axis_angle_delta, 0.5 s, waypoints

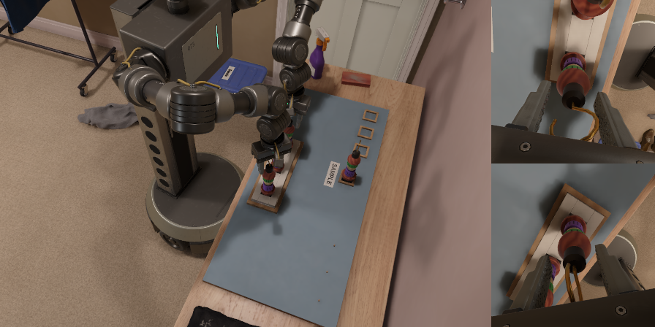R 497 -190 183, 0 0 -100, -58 -81 0, 51. L 461 12 182, 0 0 -100, -99 -14 0, 51. Camera 825 -878 1236, -31 51 -81, 86 52 0

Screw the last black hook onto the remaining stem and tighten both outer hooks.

right position: 0.0 0.0 0.1; rotation: 0.01 0.00 1.00 61.6
left position: -0.1 0.0 -0.1; rotation: 0.00 0.00 1.00 44.8
